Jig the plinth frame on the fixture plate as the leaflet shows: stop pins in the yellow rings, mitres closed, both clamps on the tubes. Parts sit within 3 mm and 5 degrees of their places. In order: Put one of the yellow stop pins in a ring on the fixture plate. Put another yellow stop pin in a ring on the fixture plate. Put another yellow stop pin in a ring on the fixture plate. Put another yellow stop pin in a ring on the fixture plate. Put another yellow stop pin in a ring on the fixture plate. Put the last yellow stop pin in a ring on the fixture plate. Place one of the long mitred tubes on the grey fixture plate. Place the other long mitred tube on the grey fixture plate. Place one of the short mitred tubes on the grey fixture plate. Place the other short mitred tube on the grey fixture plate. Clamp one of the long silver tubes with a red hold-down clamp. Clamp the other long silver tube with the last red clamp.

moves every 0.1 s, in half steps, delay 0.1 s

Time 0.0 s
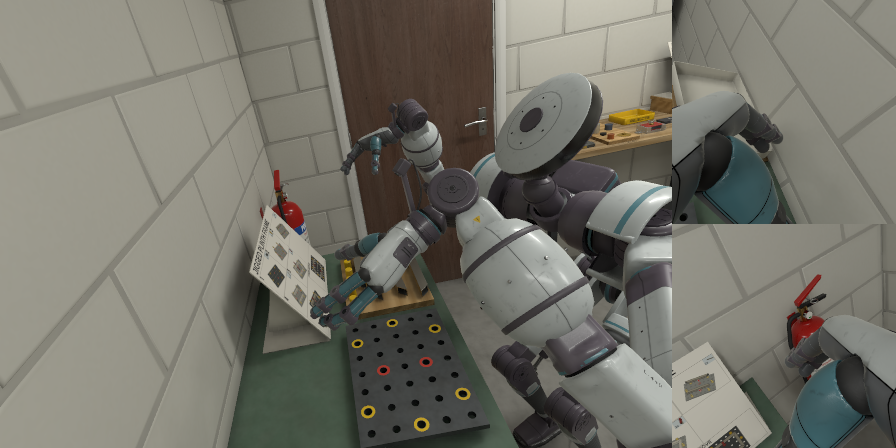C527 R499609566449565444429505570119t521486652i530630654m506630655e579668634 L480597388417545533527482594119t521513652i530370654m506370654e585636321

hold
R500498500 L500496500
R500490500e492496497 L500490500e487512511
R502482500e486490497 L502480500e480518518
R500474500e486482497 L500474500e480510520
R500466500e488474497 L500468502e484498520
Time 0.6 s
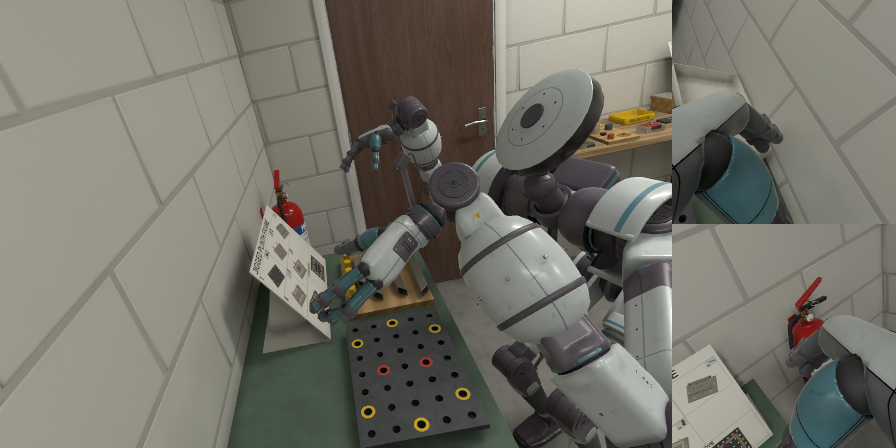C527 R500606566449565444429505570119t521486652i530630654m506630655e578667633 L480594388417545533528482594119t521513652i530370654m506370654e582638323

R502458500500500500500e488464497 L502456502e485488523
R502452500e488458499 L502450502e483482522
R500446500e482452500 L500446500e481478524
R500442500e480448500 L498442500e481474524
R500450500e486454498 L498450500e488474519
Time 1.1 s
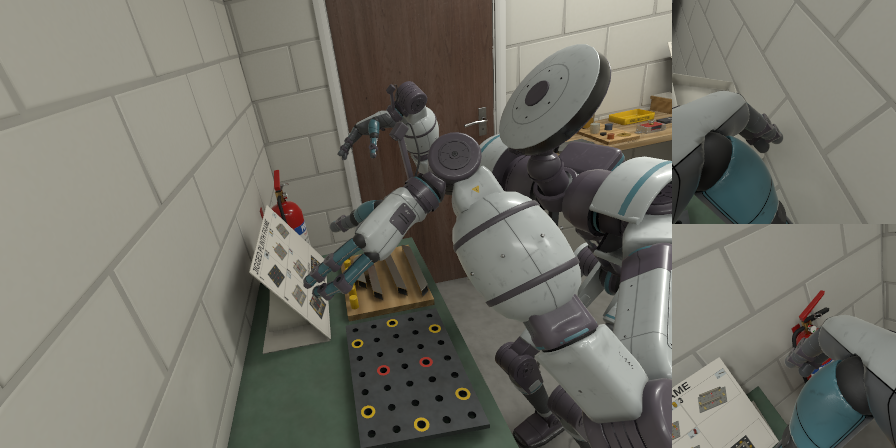C527 R500593566449565444429505570119t521486652i530630654m506630655e574656633 L480581388417545533528482594119t521513652i530370654m506370654e578634329

R500454500e490458499 L500454500500500502500e492474517
R500454500e492458499 L502454500e494472515
R500454500500500502500e494458499 L502454500e492468515
R500458500e494462499 L500458500e493470513
R500460500e492464499 L500460500e493472513
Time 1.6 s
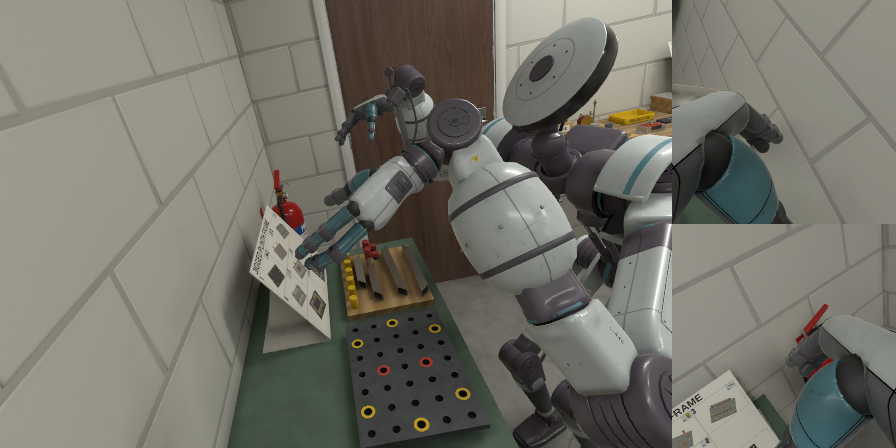C527 R500580566449565444429505570119t521486652i530630654m506630655e571644632 L480568388416544533528482594119t521513652i530370654m506370654e575627333

R500464500e494466497 L500464500e497472512
R500460500e494462497 L500460500e495470513
R500458500e494460499 L500458500e495468513
R500462500e496464500 L500460500e497470512
R500464500e496466498 L500462502e499472512
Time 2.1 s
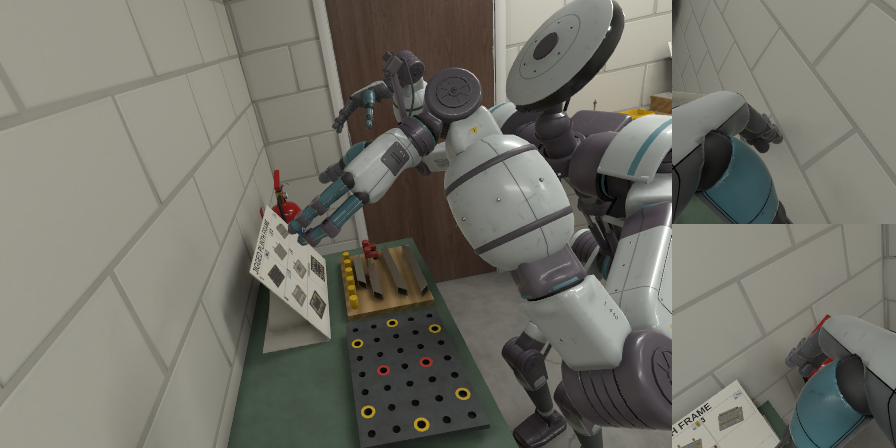C527 R500569567448564444429505570119t521486652i530630654m506630655e569634632 L480557388416544533528482594119t521513652i530370654m506370654e574619337

R502458500e494462497 L502458502e498468514
R502458500e496460498 L502456502e500466514
R502458500e498460498 L502456500498498502500e502466514
R502456500e498458498 L502454500e502464514
R502456500e498458498 L500454500500500500500e502464516
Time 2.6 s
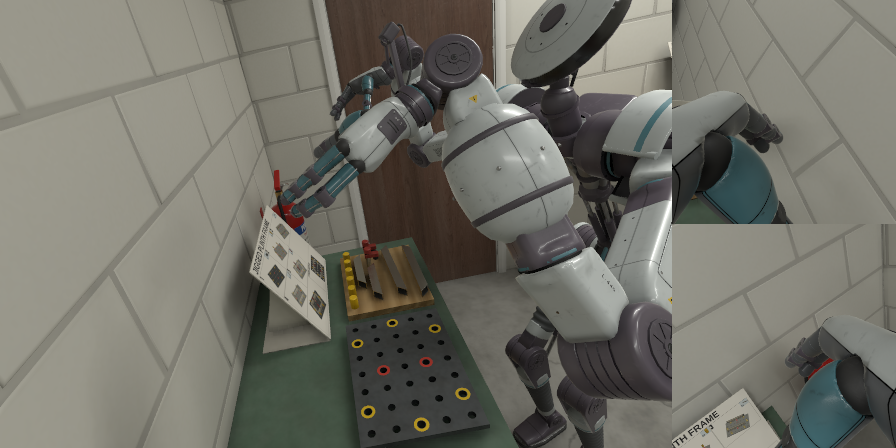C527 R500558567448564443429505570119t521486652i530630654m506630655e568624632 L481545388416544532528483595119t521513652i530370654m506370654e573610341

R500454500500500502500e498458498 L500454500e502464518
R500456500e500460498 L502456500e504464519
R502458500e500460498 L502458500e506468519
R502460500e500460498 L500458500e508468521
R500460500e502460498 L500460502e510468523
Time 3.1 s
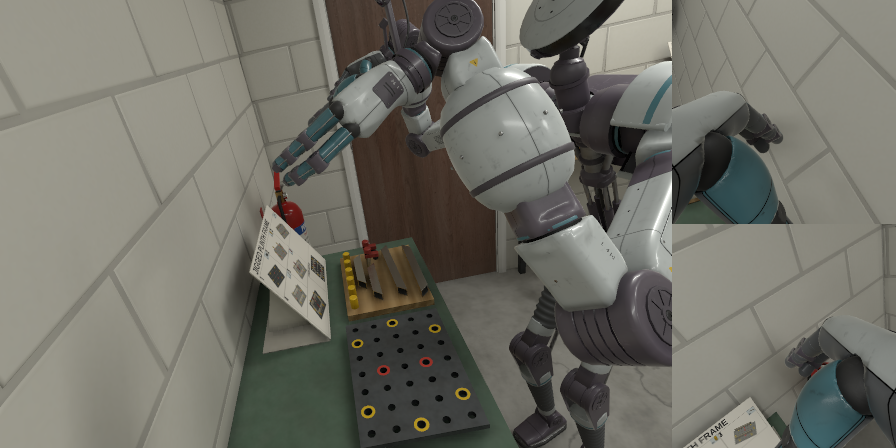C527 R501546567448564443429504570119t521486652i530630654m506630655e567613631 L481533388416543533528483594119t521513652i530370654m506370654e575601345

R500462500e502460498 L500464502e513472526
R498464498e502462498 L500466500e515474528
R498470498500500498500e504466498 L498474498e519478530
R496480498e506474497 L494486497e521488530
R496488498e500486496 L494496497500500498500e509500531
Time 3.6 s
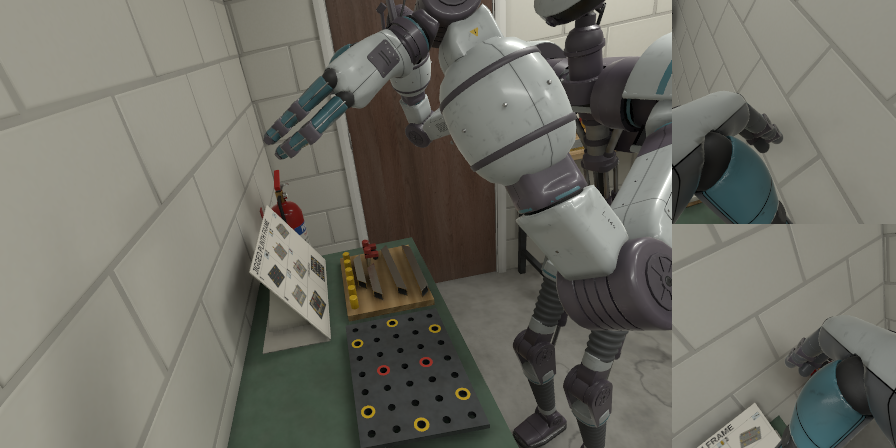C527 R500537567449564443429505570119t521486652i530630654m506630655e568602631 L481524388416544533528483594119t521514652i530370654m506370654e578593352

R494498497500500498500e494496495 L494508497e495514528
R494504499e492500495 L494510497500498498500e490514517
L496498500
hold
hold
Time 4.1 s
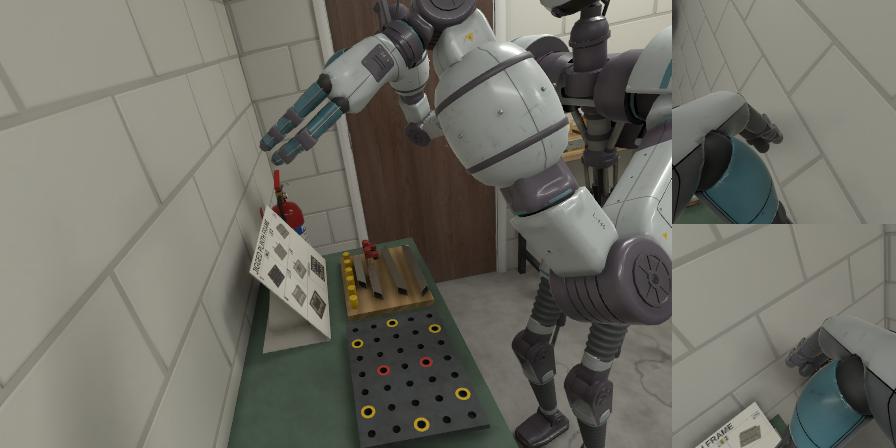C527 R499537566450565443429506570119t521486652i530630654m506630655e568601630 L479526387417545533527482595119t521514652i530370654m506370654e579595358

hold
B500503496
R500498500 B499508485
B498516472
B498523460
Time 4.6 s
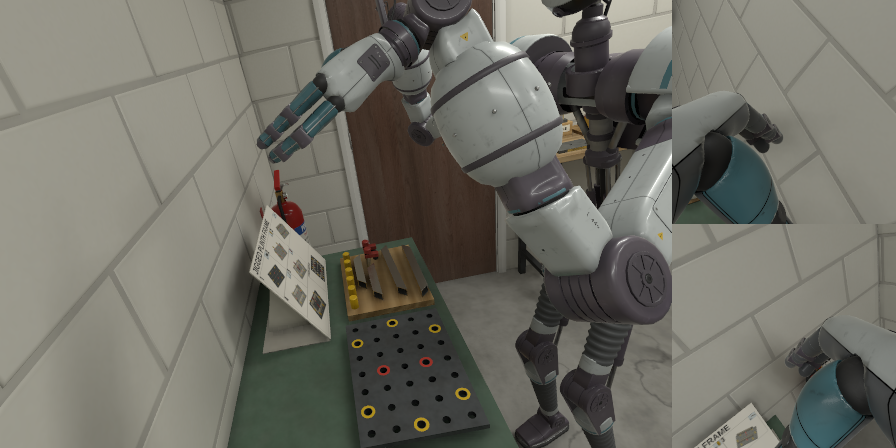C527 R502537569448565445431506572119t521486652i530630654m506630655e571601630 L477526391418545535530482594119t521514652i530370654m506370654e577595358

B498528451
B497532445
B497534442
B498533443
B498530446
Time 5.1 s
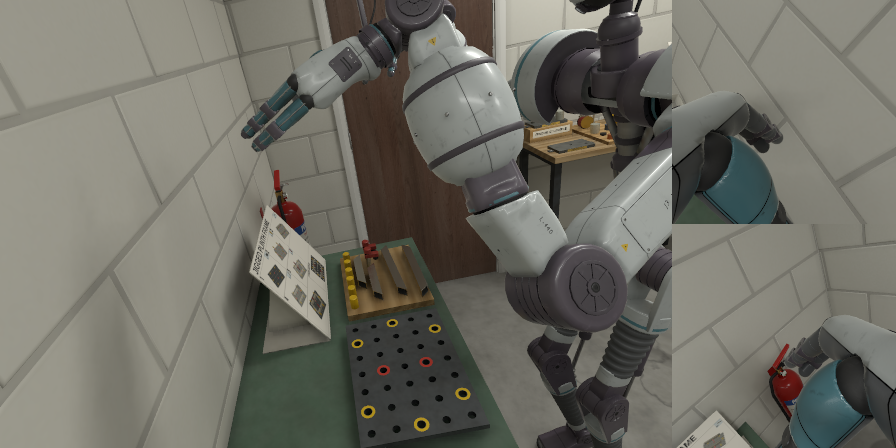C527 R529537580438565456446505584119t521486652i530630654m506630655e606601627 L471526410426545550547482586119t521514652i530370654m506370654e562595359

B498526453
B498521463
B499514476
B499506489
hold
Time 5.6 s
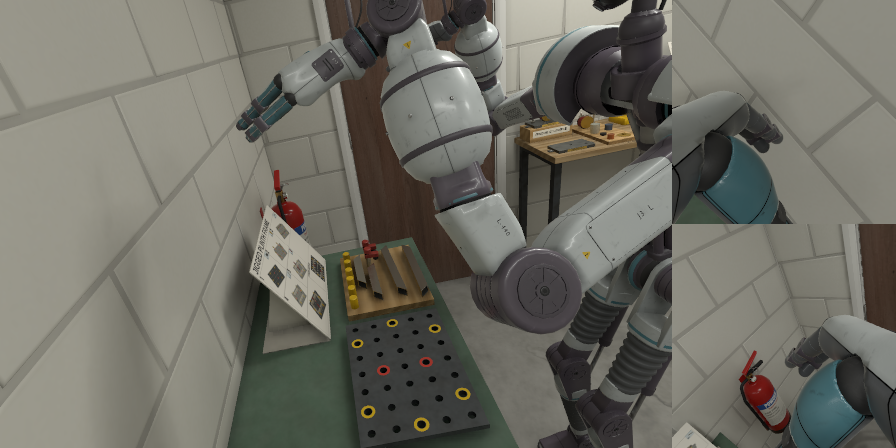C527 R549536584432565465458505591119t521486652i530630654m506630655e634601620 L467526424433545560559482579119t521514652i530370654m506370654e549595361

hold
hold
hold
hold
hold
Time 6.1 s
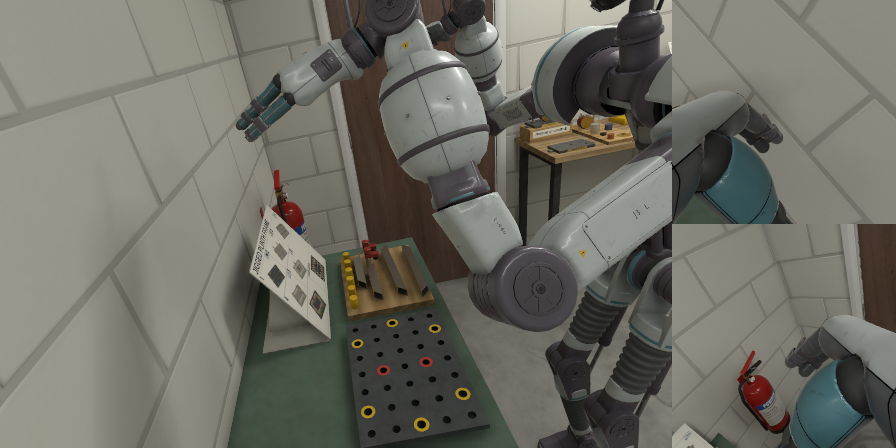C527 R549537585433565465458505591119t521486652i530630654m506630655e635601620 L467526425433545560559482579119t521514652i530370654m506370654e549595362

hold
hold
E501500
E514502
E540504
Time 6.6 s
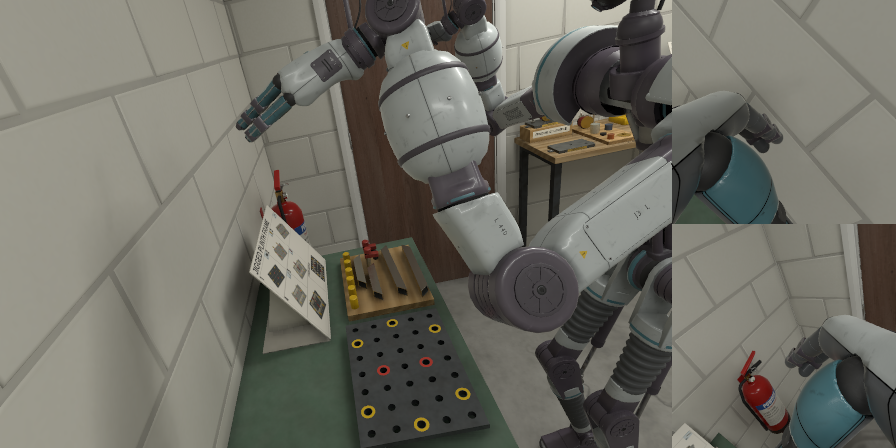C527 R549537585433565465458505591119t521486652i530630654m506630655e635601620 L467526425433545560559482579119t521514652i530370654m506370654e549595362

E569507
E584509
E577508
E550506
L500500500
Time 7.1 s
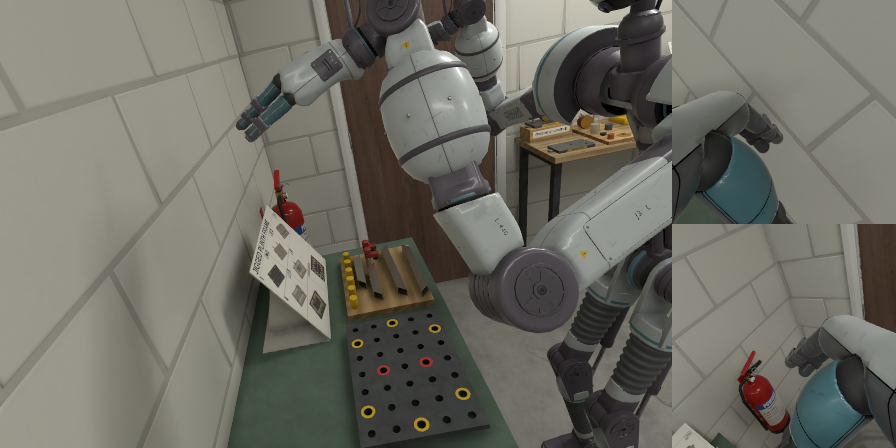C527 R549537585432565465458505591119t521486652i530630654m506630655e635601620 L467526425433545560559482579119t521514652i530370654m506370654e549595362

hold
hold
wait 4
Ri498500500m500490500
Ri496500500m500463493
Ri493500499m501436468
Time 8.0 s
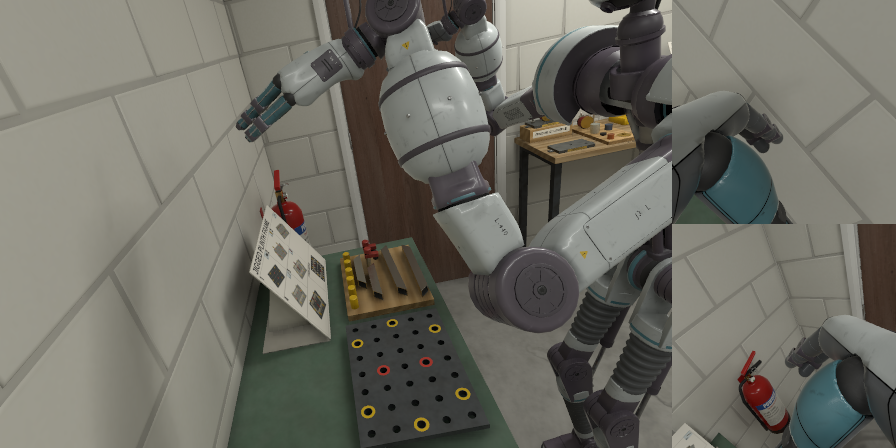C527 R549537585432565465458505591119t521486652i529630654m506628655e635601620 L467526425433545560559482579119t521514652i530370654m506370654e549595362

Ri494500499m502440450
Rm503465449
hold
hold
Rm500499496
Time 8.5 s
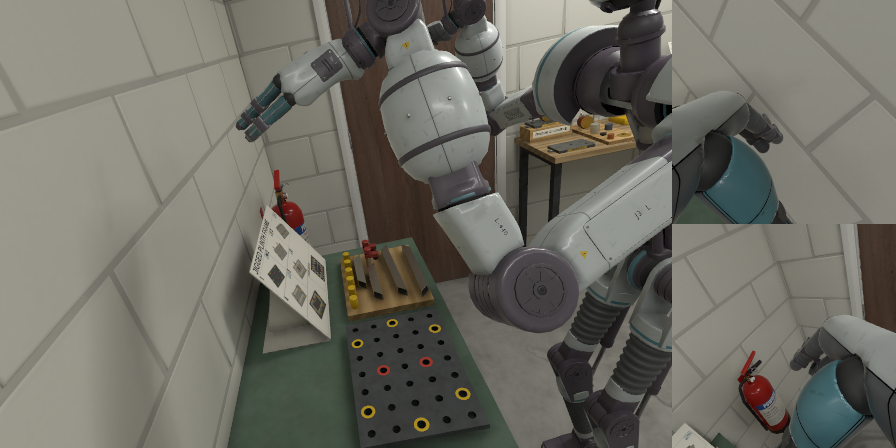C527 R549537585432565465458505591086t521486652i522629653m508555597e635601620 L467526424433545560559482579119t521514652i530370654m506370654e549595362

hold
Rm500500499
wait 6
R490510497500496500500t500501500i499495501e514504500 L498506473498496500500
R479522491500492502500t500504501i499489502e531506499 L495512443496490499500
R465540480500486502500t500507501i500486502e551514500 L494518406494486497500
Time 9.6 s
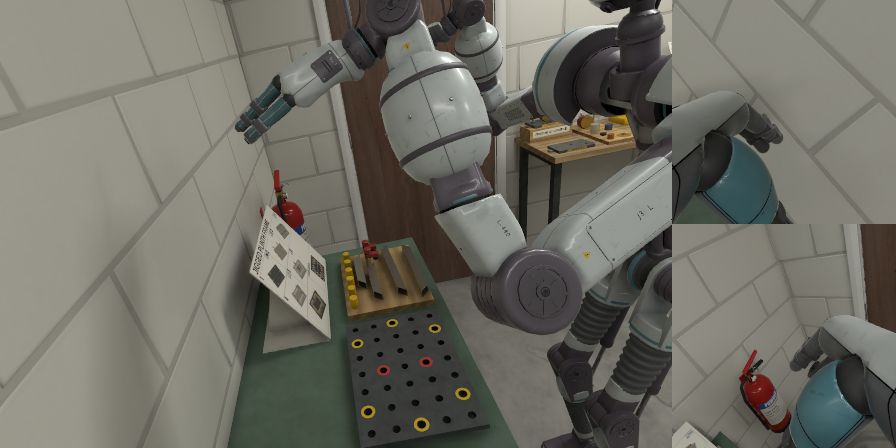C527 R547538584433565464456505590083t522487652i521626653m508554593e636601620 L467526421432545558557483580119t521514652i530370654m506370654e550595360

R450558472500478502500t500509501i500487501e542532490 L497522384494482497500
R436578466499472504500t500510500i500489500e528556476 L501522373492480497500
R427592463499468506500t500510500i500490500e519570466 L503518373492478497500
R424604464499468506500t500511500i500489500e520570465 L507518376492478497500
R428608467499468506500t500511500i500489500e520566465 L513518376490480497500
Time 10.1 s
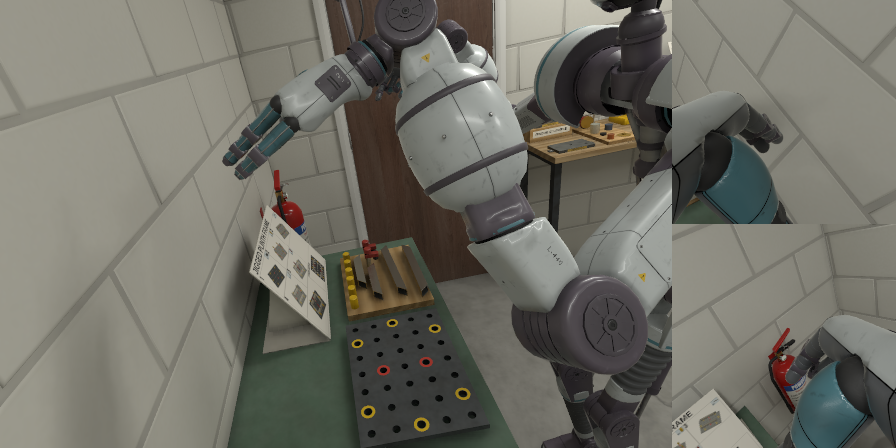C527 R532557575442564449436504577059t522501653i521606655m508554593e645610616 L466532389425550542542487590119t521514652i530370654m506370654e559597344

R432610466497470506500t500511500i500489500 L520510378490480497500
R434610466497470506500t500511500i501489500 L526506379490478499500e550496437
R436614466497472506500t500511500i501489500 L528508381490478499500e554494435
R436614468497472506500t500511500i501494500 L532506381490480497500e556492438
R438616468497474504500t500510500i500495500 L536504384490480497500e555492442
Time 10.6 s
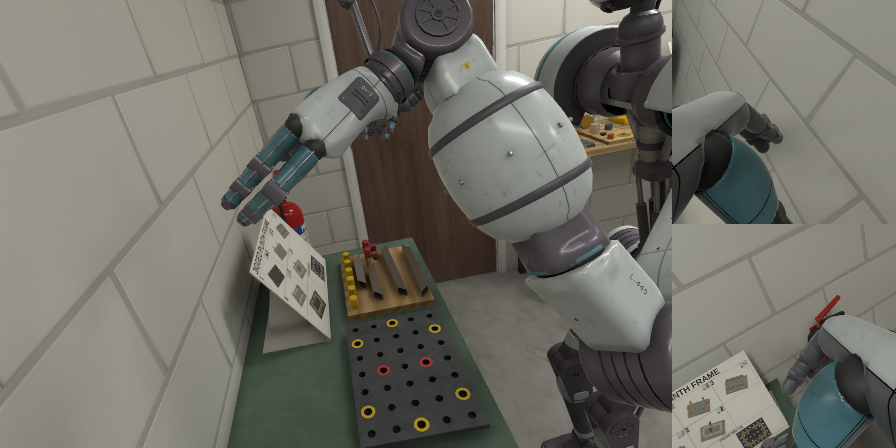C527 R515586566457561434418503557033t522519653i522589655m508554593e649624608 L473535355420555523524494597119t521514652i530370654m506370654e572597326

R440618469499474504500t500510500i500496500 L541500389488480496500e555490444
R442620471499474504500t500501500 L545496391488480496500e557488446
R442618471497476504500t501512498i502484497m500500498 L546492396490480499500e556486450
R444618469497478504500t500501500i500499500m500500501 L541492417492484499500e548486461
R446622470498480502500t500503500m500500501 L531496442494488497500
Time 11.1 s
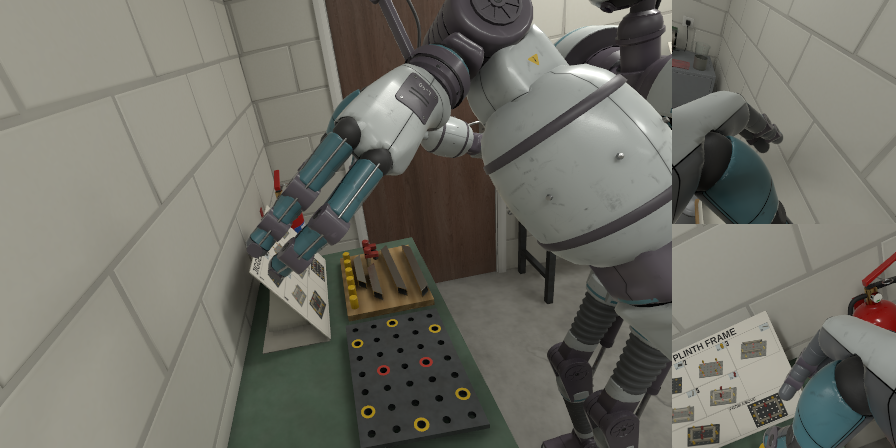C527 R499617558472559424406501535014t522531652i524578654m508554592e645632603 L484534325419558503506503600119t521514652i530370654m506370654e588594312

R448620472498484502500t499499501 L515496470
R451622474500486502500
R459616478500488502500 L498502502498500500500
R466604481500490502500
R478586487500494502500
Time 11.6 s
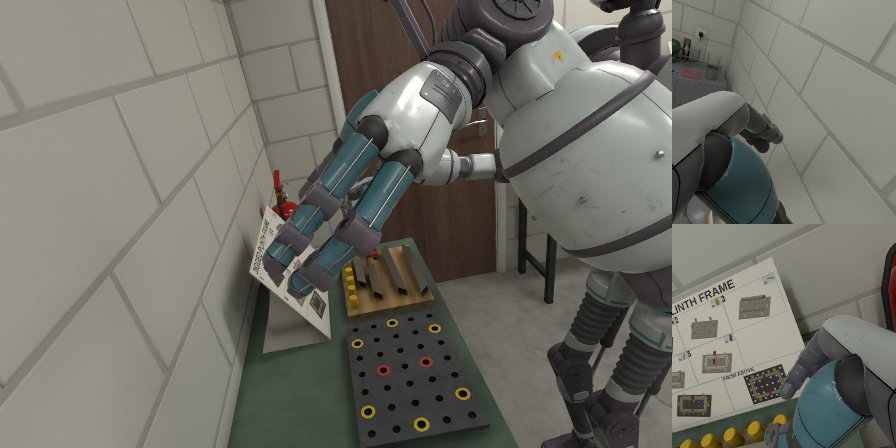C527 R487648551483557420402501521017t521531653i523584655m508554593e635641594 L487534320419559499503506600119t521514652i530370654m506370654e592593308

R489568492
R497546495
R498526498
R500512500
hold
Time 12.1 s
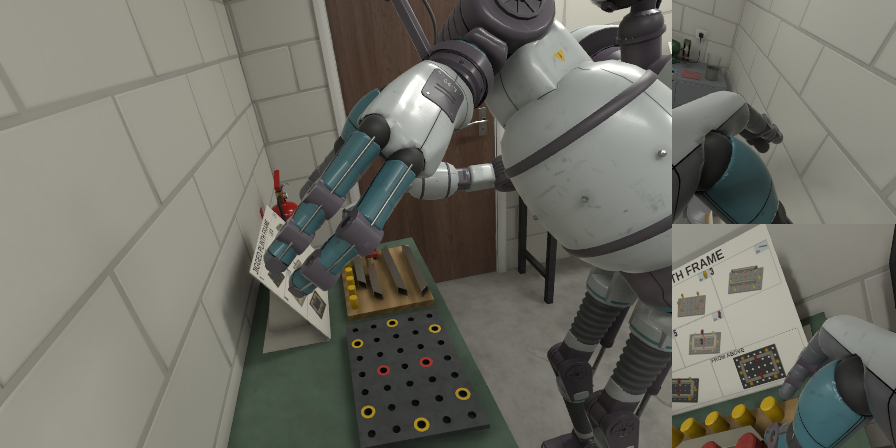C527 R485662550484557419402500519017t521531653i523584655m508554593e633646587 L487534320419559499503506600119t521514652i530370654m506370654e592593308

hold
hold
R487502490
R475508480
R469510475
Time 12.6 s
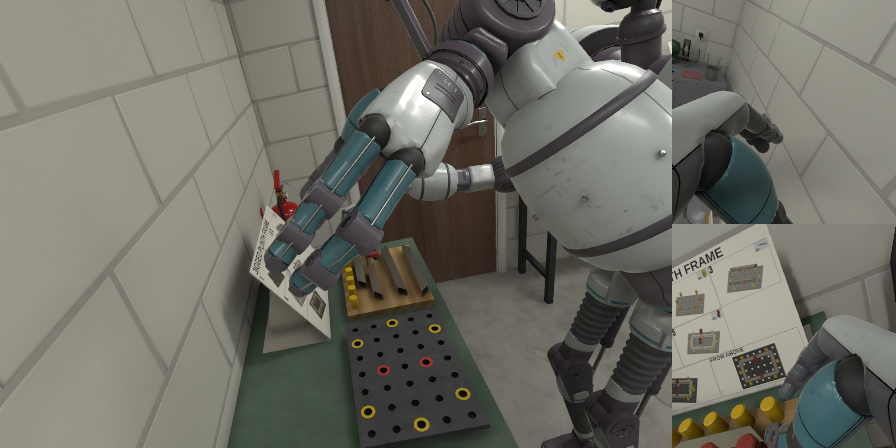C527 R483663549484557420402500519017t521531653i523584655m508554593e632647587 L487534320419559499503506600119t521514652i530370654m506370654e592593308

R469510475
R469508477
R473510478500498500500
R484514483
R494518487
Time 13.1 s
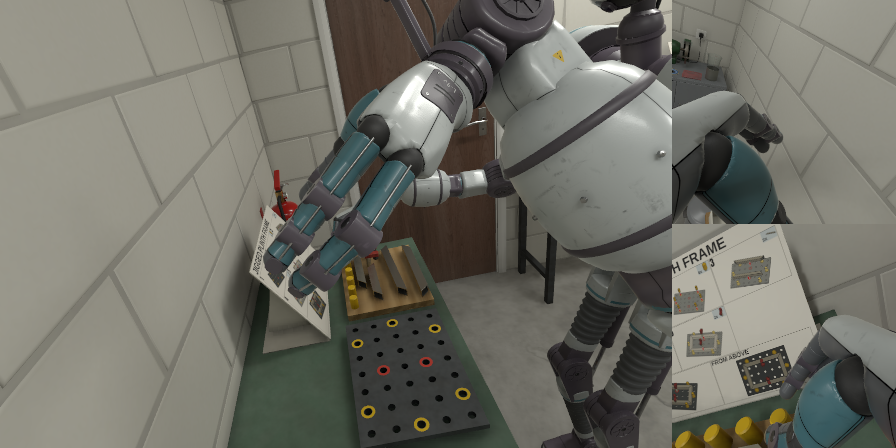C527 R476666542485557419402500518017t521531653i523584655m508554593e624648583 L487534320419559499503506600119t521514652i530370654m506370654e592593308

R498520488
R498520490
R499518492
R499514494
hold
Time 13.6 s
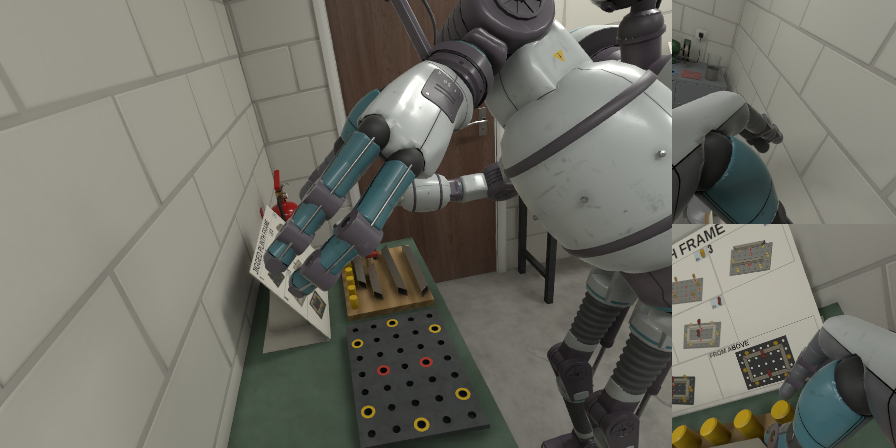C527 R475671540485557419402500518017t521531653i523584655m508554593e623650580 L487534320419559499503506600119t521514652i530370654m506370654e592593308

R500502500
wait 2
Rt500503500i500499500
Rt500506500i500495500
Rt500506500
Rt500505500i501495500
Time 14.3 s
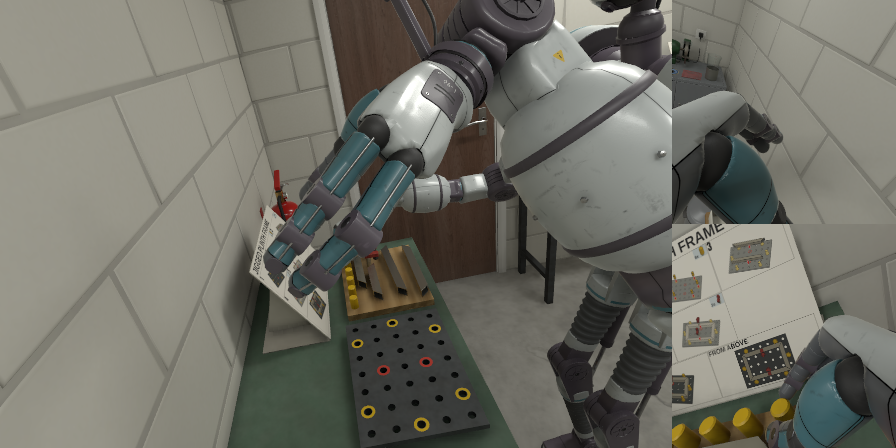C527 R475671540485557419402500519012t521535653i523581655m508554593e623651579 L487534320419559499503506600119t521514652i530370654m506370654e592593308

Rt500504500i500501500
Rt500504500i500501500
Rt500507498i501491498m500500498
Rt501514495i503481495m500499496
Rt502521492i504475491
R500496500i504477492m500500496
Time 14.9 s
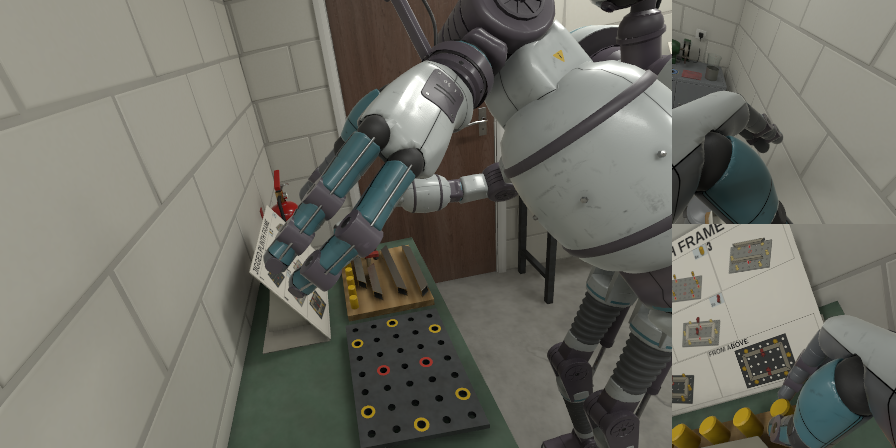C527 R475671540485557419402500519007t521539653i524578655m508554591e623651579 L487534320419559499503506600119t521514652i530370654m506370654e592593308

R500490500t503522492m500500496
R500478500m500500496
R500468498t503522493m500500496
R501452494
R500442484m500500496
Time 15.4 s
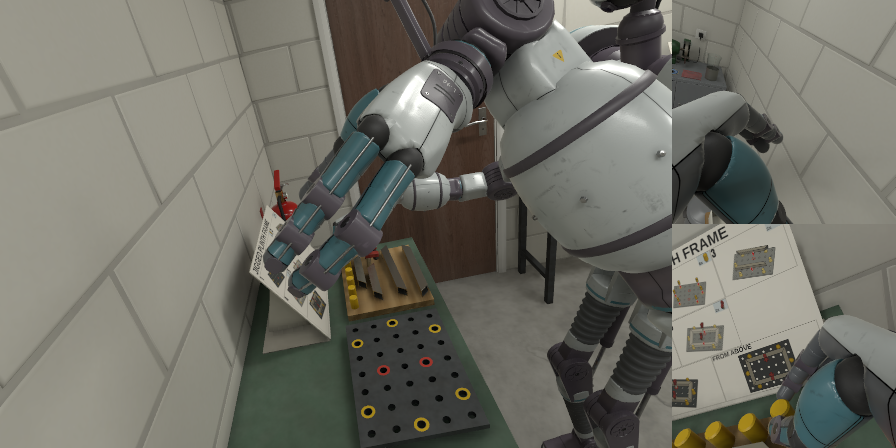C527 R475667539485557420402500519006t521540652i525577654m508554585e623650581 L487534320419559499503506600119t521514652i530370654m506370654e592593308

R500440460
R502446432t504522493m500500496
R503452401500502500500e485516476
R504458381m500501498e482526461
R506468369e475530450
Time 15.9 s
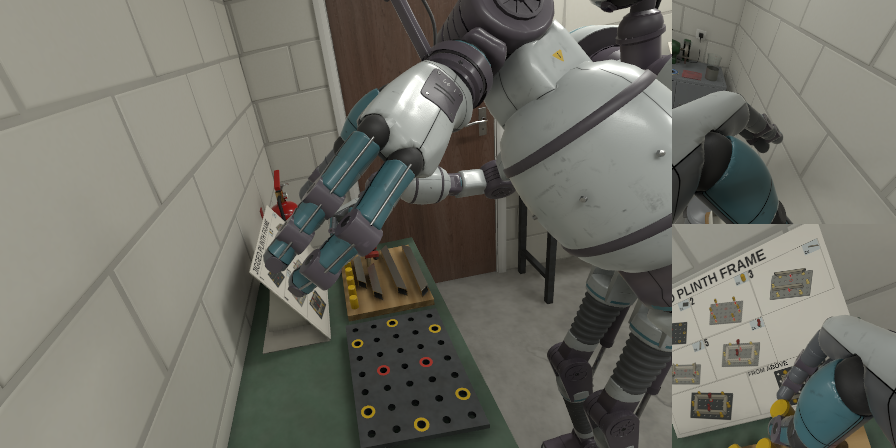C527 R476653525484557420402500519006t521540653i525577654m508554580e620649580 L487534320419559499503506600119t521514652i530370654m506370654e592593308

R504472367e472532441
R504476363
R506482363500502500500
R506486363
R507488361
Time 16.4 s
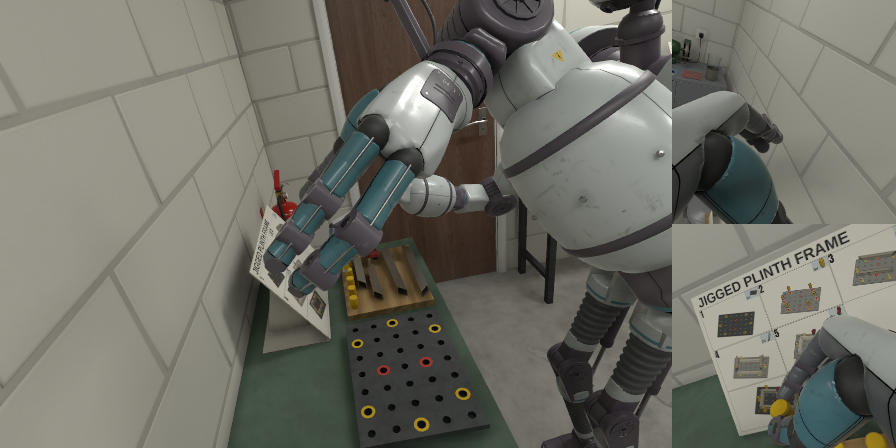C527 R477646490483557420402500520006t521540653i525577654m508555579e613658564 L487534320419559499503506600119t521514652i530370654m506370654e592593308

R505490361
R504496363500502500500
R506502363t505523493m500501500
R507502361e481518400
R507504361e470504431
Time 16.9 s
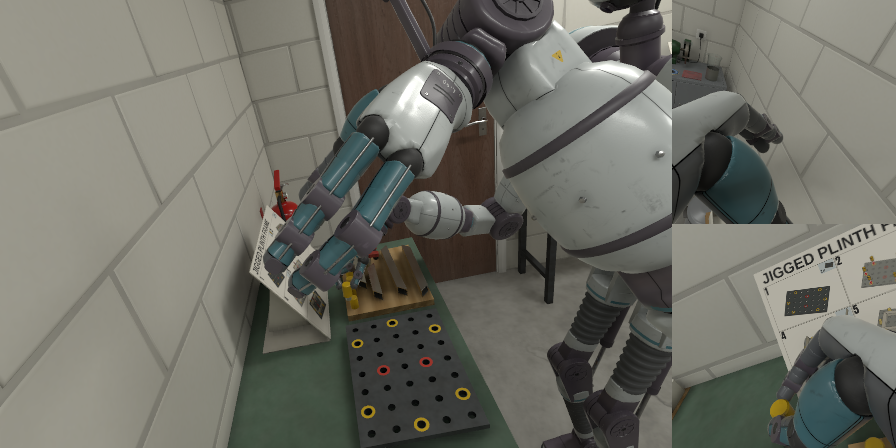C527 R478645453483557420402501522006t521540653i525577654m508555579e606666537 L487534320419559499503506600119t521514652i530370654m506370654e592593308

R506506363500502502500e454488467
R506512365e444480479
R506518367e439474477
R506522367500502500500e430466479
R507528374e436468466
